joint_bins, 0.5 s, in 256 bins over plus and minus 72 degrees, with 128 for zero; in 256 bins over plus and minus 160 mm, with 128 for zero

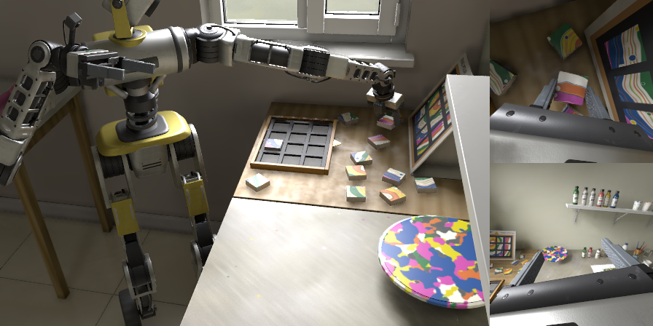R joints 64 31 -24 130 -121 68 9, 432 -43 532, 65 76 -7, 74 -60 31, 110. L joints 76 54 125 50 74 44 15, 124 806 57, -17 35 -92, 90 43 0, 53. Torso joints 418. Base. Camera 1419 -150 946, -79 26 -56, 35 94 -6

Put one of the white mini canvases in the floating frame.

128 128 128 128 128 128 128 255 131 115 116 142 125 137 164 116 128 128 128 128
